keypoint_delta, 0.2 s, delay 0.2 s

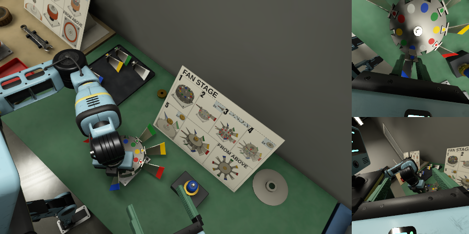R 9 562 81, -44 7 90, 86 31 40, 110. L -120 839 221, -1 100 0, 100 0 -5, 31. Base. Camera 1828, 8 89 45, 100 -9 0

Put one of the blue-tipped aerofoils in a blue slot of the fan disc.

R500500500 L499520481472500500534501498 B500500500
